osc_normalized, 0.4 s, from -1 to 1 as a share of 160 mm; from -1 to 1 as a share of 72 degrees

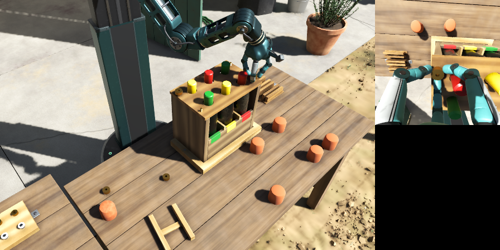R 487 308 290, 0 0 -100, -28 -96 0, 26, tips 0 -21 151, 19 11 152, -18 10 152. Base. Camera 1212 -408 1037, -60 35 -72, 51 86 0

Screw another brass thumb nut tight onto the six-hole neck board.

[-0.001, 0.000, 0.001, -0.005, -0.003, 0.359, 0.87, 0.000, 0.050, -0.017, -0.073, -0.044, -0.033, 0.069, -0.042, -0.037, 0.000, 0.000, 0.000]
